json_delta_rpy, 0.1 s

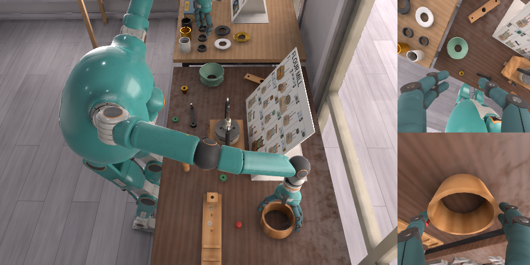R 633 -395 54, -15 -30 -94, 89 -45 0, 126, tips 0 -73 145, 12 73 147, -12 73 147. L 342 315 345, 0 -1 -100, 45 -89 1, 54, tips 0 36 145, 12 -35 146, -12 -35 147. Base. Camera 413 -934 1221, -6 62 -79, 100 5 -3

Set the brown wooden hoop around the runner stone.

{"right": {"grip": 0.90, "thumb": {"thumb_x": 0.0, "thumb_y": -1.9, "thumb_z": 1.1}, "index": {"index_x": 0.0, "index_y": 8.7, "index_z": 1.2}, "middle": {"middle_x": 0.0, "middle_y": 8.7, "middle_z": 1.2}}}
